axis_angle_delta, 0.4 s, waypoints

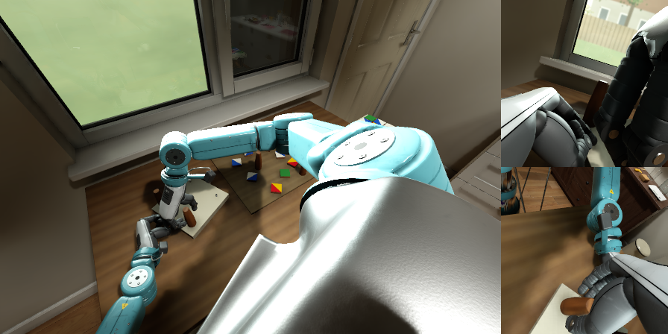R 419 -219 862, -3 -29 -96, 9 95 -30, 35, tips 15 22 124, 21 72 125, 4 71 125. L 502 -198 810, 13 -88 -46, -99 -6 -16, 0, tips 21 -44 80, 19 -40 121, 6 -43 74. Base. Head -57 47. Camera 104 -67 1382, 37 -58 -73, -84 -54 0

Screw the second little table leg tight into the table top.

right position: 0.1 -0.2 0.0; rotation: 0.00 0.00 1.00 52.1; gripper: 3.5; thumb: 0.0 0.0 0.0; index: 0.0 0.0 0.0; middle: 0.0 0.0 0.0
left position: -0.4 0.2 -1.1; rotation: 0.95 0.24 -0.20 1.2; thumb: 0.1 -0.1 0.0; index: 0.1 0.6 -0.3; middle: 0.0 0.0 0.0
base: 0.0 0.0 0.0
